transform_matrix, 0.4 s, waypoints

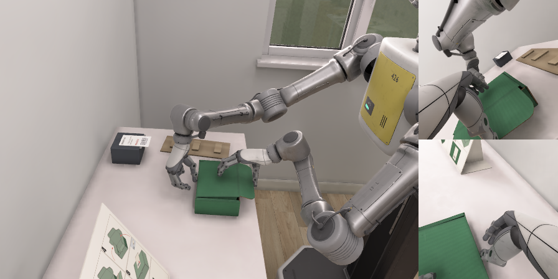R 690 11 854, -48 -5 -87, 71 57 -42, 18, tips 16 35 134, 25 70 135, 7 69 135, -11 44 71. L 530 -8 879, 33 -2 -94, -94 7 -33, 104, tips 8 19 130, 25 -112 135, 6 -113 135, -11 -113 132. Base. Camera 658 918 1598, -2 -85 -53, -100 -1 6
right matrix: -0.517 0.707 -0.482 0.690 0.823 0.565 -0.054 0.011 0.234 -0.424 -0.875 0.854; gripper: 0.018; thumb: 0.016 0.035 0.134; index: 0.025 0.070 0.135; middle: 0.007 0.069 0.135; ring: -0.011 0.044 0.071
left matrix: -0.077 -0.940 0.333 0.530 -0.997 0.073 -0.024 -0.008 -0.002 -0.334 -0.942 0.879; gripper: 0.104; thumb: 0.008 0.019 0.130; index: 0.025 -0.112 0.135; middle: 0.006 -0.113 0.135; ring: -0.011 -0.113 0.132
base: 0.000 0.000 0.000

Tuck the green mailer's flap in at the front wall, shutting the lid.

right matrix: -0.511 0.711 -0.483 0.689 0.827 0.561 -0.050 0.011 0.235 -0.425 -0.874 0.853; gripper: 0.027; thumb: 0.014 0.026 0.135; index: 0.024 0.068 0.135
left matrix: -0.086 -0.934 0.348 0.536 -0.996 0.081 -0.028 -0.008 -0.002 -0.349 -0.937 0.880; gripper: 0.097; thumb: 0.011 -0.002 0.136
base: 0.000 0.000 -0.001
